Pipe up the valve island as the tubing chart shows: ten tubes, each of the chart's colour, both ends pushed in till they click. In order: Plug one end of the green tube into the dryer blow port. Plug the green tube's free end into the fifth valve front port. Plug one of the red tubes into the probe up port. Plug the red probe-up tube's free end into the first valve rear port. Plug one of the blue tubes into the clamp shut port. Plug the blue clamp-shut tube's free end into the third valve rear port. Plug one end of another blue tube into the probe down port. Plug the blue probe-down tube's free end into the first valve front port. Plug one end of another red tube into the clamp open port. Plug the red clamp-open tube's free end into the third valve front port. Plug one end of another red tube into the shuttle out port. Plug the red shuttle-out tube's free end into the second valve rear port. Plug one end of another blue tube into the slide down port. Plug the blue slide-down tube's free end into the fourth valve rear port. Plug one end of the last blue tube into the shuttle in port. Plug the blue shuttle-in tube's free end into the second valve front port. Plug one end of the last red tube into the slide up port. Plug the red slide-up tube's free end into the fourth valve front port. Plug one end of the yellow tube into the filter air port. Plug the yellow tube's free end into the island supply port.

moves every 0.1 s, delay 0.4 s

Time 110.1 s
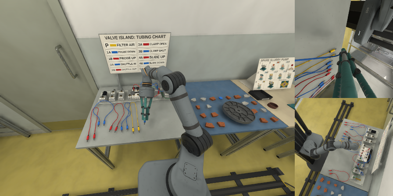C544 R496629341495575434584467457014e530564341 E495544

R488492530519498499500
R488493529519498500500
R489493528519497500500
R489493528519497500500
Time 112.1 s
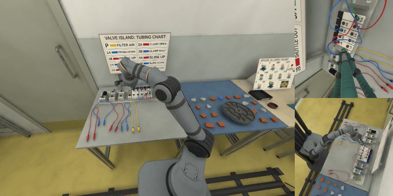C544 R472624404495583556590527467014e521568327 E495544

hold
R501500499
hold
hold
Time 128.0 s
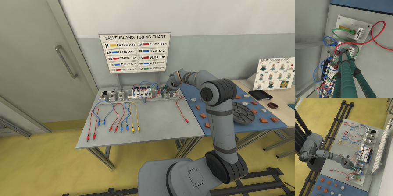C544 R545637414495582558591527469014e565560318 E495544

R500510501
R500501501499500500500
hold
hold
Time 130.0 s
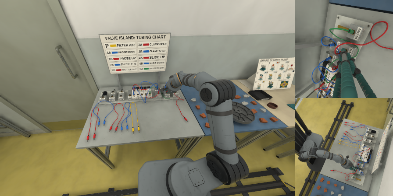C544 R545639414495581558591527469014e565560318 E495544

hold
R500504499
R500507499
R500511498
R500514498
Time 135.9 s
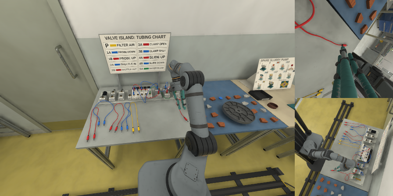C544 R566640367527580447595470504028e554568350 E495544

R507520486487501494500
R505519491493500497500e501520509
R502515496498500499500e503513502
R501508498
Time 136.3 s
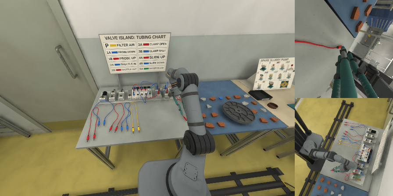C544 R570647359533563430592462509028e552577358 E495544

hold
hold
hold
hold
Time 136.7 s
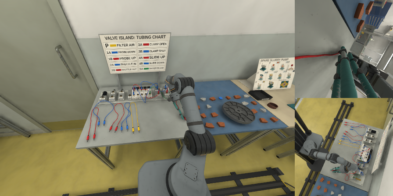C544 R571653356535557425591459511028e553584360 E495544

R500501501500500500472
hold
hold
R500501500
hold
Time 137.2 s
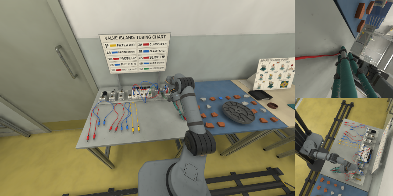C544 R571653356534557426591459511028e553584360 E495544

hold
hold
hold
hold
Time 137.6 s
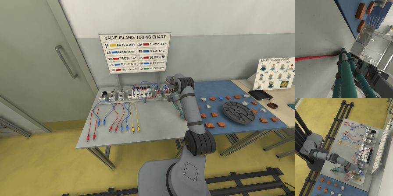C544 R571654356535557426591459511015e553584360 E495544

hold
R501484500502500501500
R500466500504501502500
R497454501507502503500
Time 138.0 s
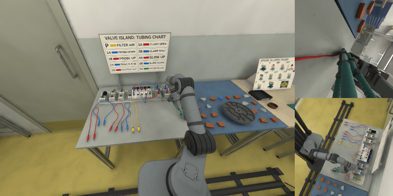C544 R571654356535557426591459511014e553584360 E495544

R494450504510503504500
R484453511513503505500
R475460516514504506500
R468472521515504506500
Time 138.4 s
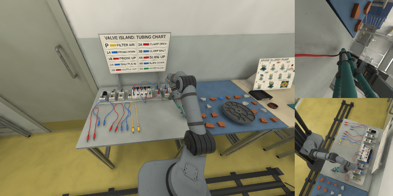C544 R571641357532563430592462507014e554574355 E495544

R465483524516504506500
R464489524517504506500
R465491524518504506500
R466491523518504507500
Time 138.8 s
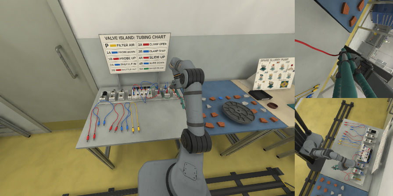C544 R562624363521580444595470494014e551562347 E495544

R467492522518504507500
R468493521519504506500
R467493521519504506500
R466492521519504506500
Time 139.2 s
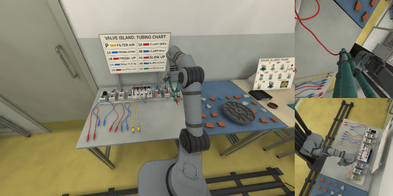C544 R546620373511593465597482483014e549559342 E495544

R466492522520504506500
R466493521520504505500
R466494521519504505500
R464494522519503505500
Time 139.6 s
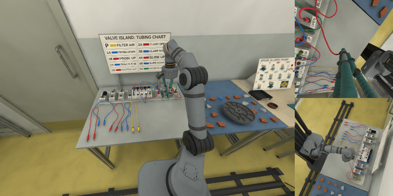C544 R532617382503600491596495474014e548556335 E495544

R462495523519503505500
R460496523520504505500
R459500524520504504500
R459510525519503503500
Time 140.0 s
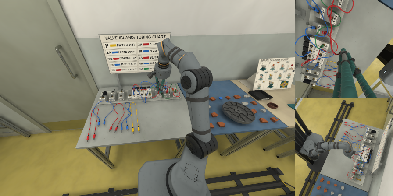C544 R520615390498599515595507469014e546553327 E495544

R460522524517502503500
R467532518513502503500
R476537513510501502500
R484533509
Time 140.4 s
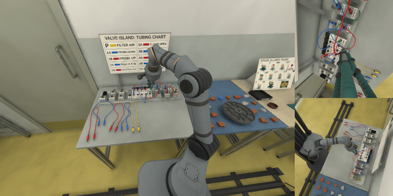C544 R503614400495591542592521467014e541554323 E495544

R490525506
R496514502500500501500
R499505500
hold
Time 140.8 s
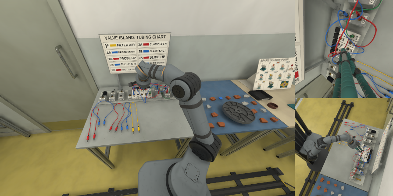C544 R490628407494582557591528469014e535560324 E495544

hold
hold
hold
hold
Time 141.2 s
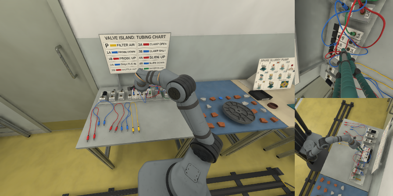C544 R489633408493581558590529469014e534561325 E495544

hold
R500501500
R500502500
R501503500
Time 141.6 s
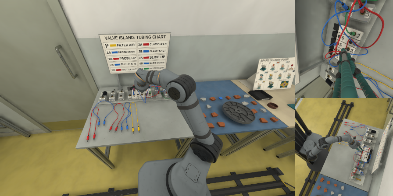C544 R489633408493581558590529469014e534561325 E495544

R501503500
R500504500
R500504500
R501504500
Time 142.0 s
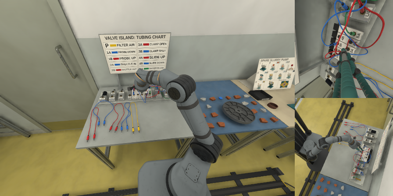C544 R489634408493581558590529469014e534561325 E495544

R501505500
R500506500
R500505500
R500505500
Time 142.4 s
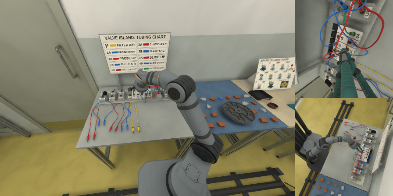C544 R489635408493581558590529469014e534562325 E495544

R501504500
R500505500
R500506500
R500508501
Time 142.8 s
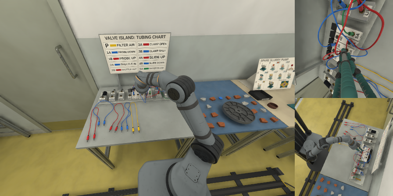C544 R489637408494581558590529469014e534563326 E495544

R500508501
R500508501
R500508501
R500509501
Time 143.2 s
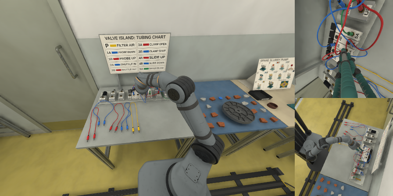C544 R489639408493581558590529469014e534563326 E495544

R500501501500500500500
R500501501499500500500
hold
hold
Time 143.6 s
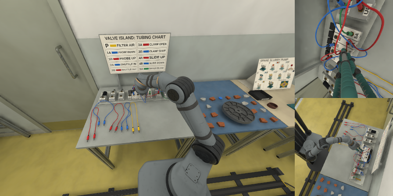C544 R489640409493581559590530469014e533564326 E495544

hold
hold
R500505500
R500509500
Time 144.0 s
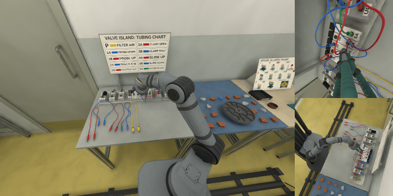C544 R489640408493581558590530469014e534563326 E495544

R500512499
R500515499
R500518499
R500518499
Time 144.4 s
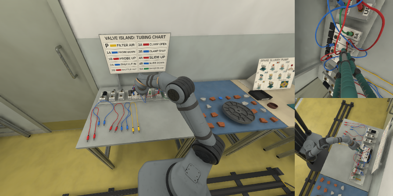C544 R489640408493580559590530470014e533564326 E495544

hold
R501517498
hold
hold
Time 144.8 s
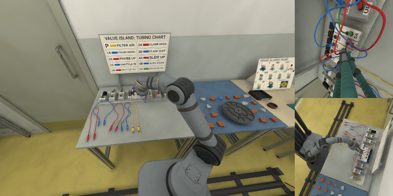C544 R489641409492579561590532471014e533564326 E495544

R500512499
R500507500
R500503501
R500500501
R500499501
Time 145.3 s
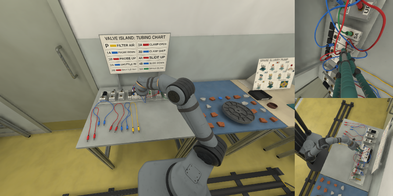C544 R489641409492579561590531470014e534564325 E495544

hold
hold
hold
R500499501500500500513
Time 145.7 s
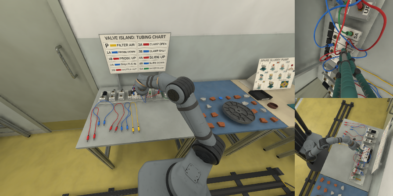C544 R489641408493581558590530469014e533563326 E495544

hold
hold
R500501499
R500499498
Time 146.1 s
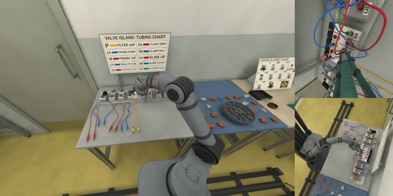C544 R489641408493581558590530469019e533564326 E495544

R501489492
R502478483
R503470474500501500500
R503469468498503500500
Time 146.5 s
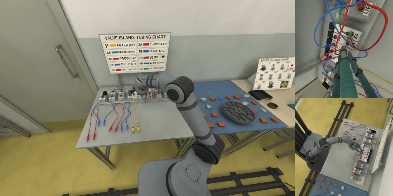C544 R489640408493581558590530469027e534563326 E495544

R503476464496508499500
R502484463494513499500
R501491464493515500500
R500497467492515500500
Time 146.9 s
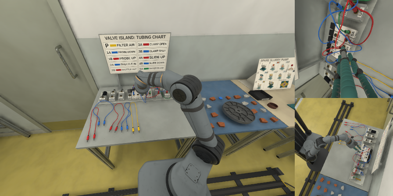C544 R490629398494582558590530468027e538556318 E495544

R501501468492516500500
R501504468492516501500
R501505467493516501500
R502506467493515501500
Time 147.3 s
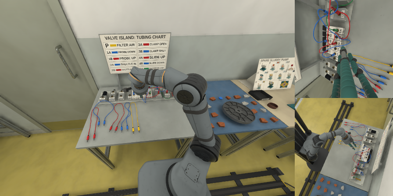C544 R491624382504587550581526448027e536553313 E495544

R501506470494512501500
R501504476496508501500
R501502486498504501500
hold
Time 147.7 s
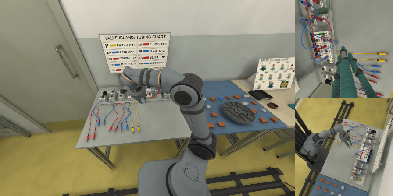C544 R492626367514592538565520427027e533552311 E495544

hold
hold
hold
hold
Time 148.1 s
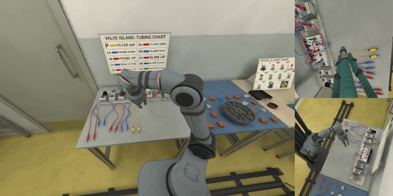C544 R493627362515593535561519423027e533552310 E495544

B500505500
B500515500
B500526500
B499536500
B499545500
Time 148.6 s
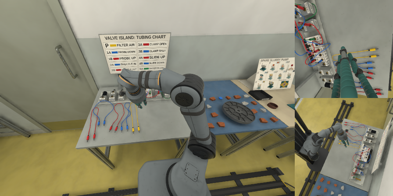C544 R492627362514593534561519423027e533552310 E495544

B500553501
B499559501
B499563501
B500566500
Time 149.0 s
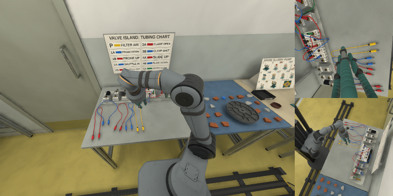C544 R492627362514593534561519423027e530552310 E495544

B499566500
B499566500
B500563501
B499559501
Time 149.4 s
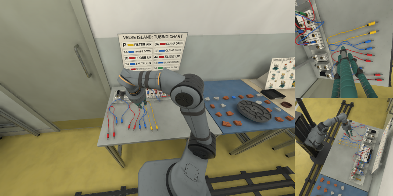C544 R493626362515593535561519423027e530552310 E495544

B499553500
B500546500
B500537500
B500527500
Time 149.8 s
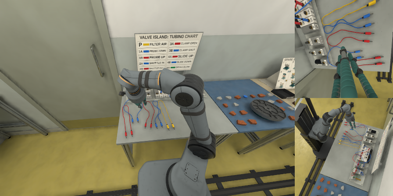C544 R493627362515593534561519423027e534552310 E495544

B500517500
R501500500
hold
hold
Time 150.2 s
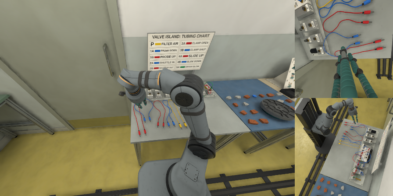C544 R493627362515593535561519423027e534552310 E495544

hold
hold
hold
hold
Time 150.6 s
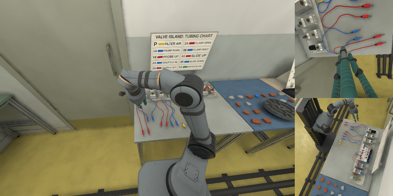C544 R492627362515593535561519423027e533552310 E495544

hold
hold
hold
R512499498494498503500
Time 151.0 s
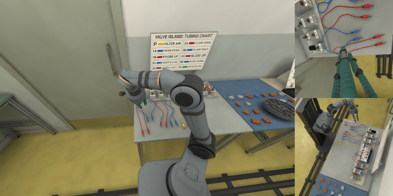C544 R492627362515593535561519423027e533552310 E495544

R524499497487496505500
R530499497484496506500
R526500497484495506500
R523501497484495506500
R522502498483495505500
R521503498483495505500
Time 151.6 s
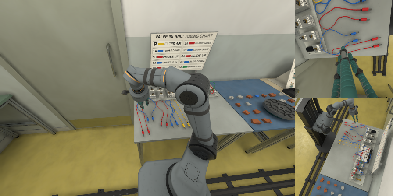C544 R500626361508598521563511424027e541550311 E495544

R519505498483495504500
R519507498484495504500
R519508499484495504500
R519510499483495503500
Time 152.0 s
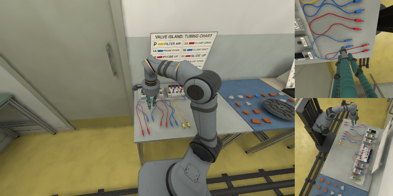C544 R510627360498600496569498428027e547551317 E495544

R517512498483495503500
R517514498483495503500
R517516498484495502500
R516517499485496502500
